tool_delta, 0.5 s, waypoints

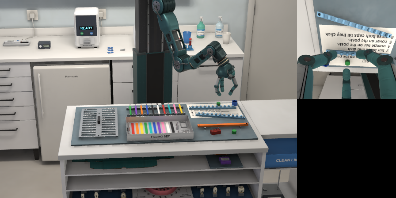R 403 1016 2357, 0 100 0, -92 0 39, 48, tips 0 -32 152, 28 16 152, -27 16 152. Base. Camera 1139, 0 41 91, 100 0 0

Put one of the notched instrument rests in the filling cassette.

R492560544499500508501t500500500i500500500m500501500 B500500500
